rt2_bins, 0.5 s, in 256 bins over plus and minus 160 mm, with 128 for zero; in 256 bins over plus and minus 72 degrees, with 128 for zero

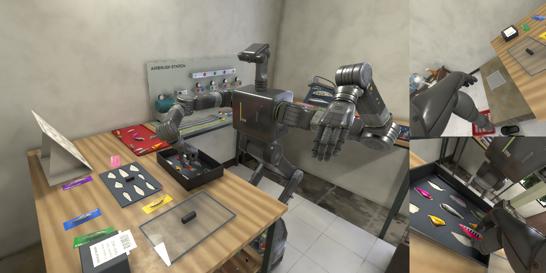R 491 -23 87, 3 0 -100, -100 7 -3, 7, tips 15 31 124, 15 61 126, 7 45 63, -10 43 56, -22 41 51. L 351 485 332, 0 0 -100, -99 -17 0, 96, tips 15 12 123, 21 -106 124, 4 -106 125, -13 -107 122, -28 -104 102. Base. Camera 986 716 625, -57 -71 -41, -78 63 0

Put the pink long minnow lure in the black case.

0 129 130 128 128 128 128 255 128 128 128 128 128 128 128 128 128 128 128 128 128 128 128 128 130 127 128 128 128 0 128 128 128 128 128 128 128 128 128 128 128 128 128 128 128 128 128 128
